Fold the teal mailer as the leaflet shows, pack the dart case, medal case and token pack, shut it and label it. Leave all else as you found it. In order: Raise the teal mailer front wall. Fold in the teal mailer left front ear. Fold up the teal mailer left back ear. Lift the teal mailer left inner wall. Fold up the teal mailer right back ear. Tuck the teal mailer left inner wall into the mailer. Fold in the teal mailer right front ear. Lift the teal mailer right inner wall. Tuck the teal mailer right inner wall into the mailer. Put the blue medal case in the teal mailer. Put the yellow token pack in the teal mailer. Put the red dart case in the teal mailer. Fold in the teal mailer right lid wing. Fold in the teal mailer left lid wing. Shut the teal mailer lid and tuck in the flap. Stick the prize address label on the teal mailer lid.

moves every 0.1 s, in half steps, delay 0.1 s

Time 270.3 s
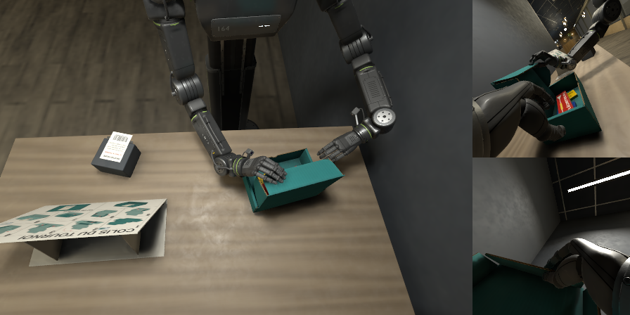C564 R539646311587502452501400497003t513532604i518546606m503549606r489551605l476551594e462649391 L585673344461591487580540544041t513487604i517434606m503434605r489433603l477432592e612632430

R488484508529498507500t501502499l499499499 L485504513491514488500
R486482507527498506500t501495499i500507500m501505499r501504498l499505499
R483480504527498506500t500492499i500508500m501506498r500507497l500506498
R479476501530498505500t500493500i500506500r501505497l500506498
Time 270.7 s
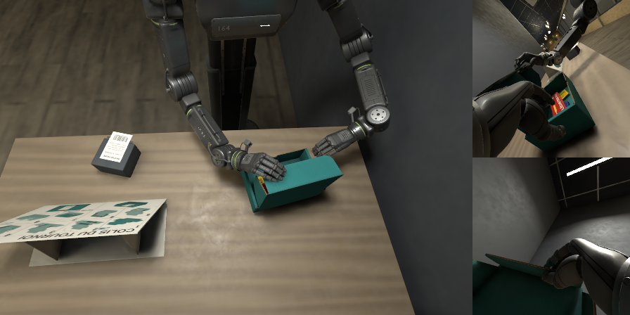C564 R538643312588513454505402481011t514529603i518551605m503553606r490555604l477555593e456650394 L583674346466593485585538537041t513487604i517434606m503434605r489433603l477432592e612631430

R475472500530496505500t499494501i499505500m500505499r500504497l500505498
R473470502529496507500t499494501i499506500m500506499r500503499l500505499
R473468502529496507500i499506500m500505500l500503500
R467468501529496507500t499494500i500507499m500504500r500504501l500504500
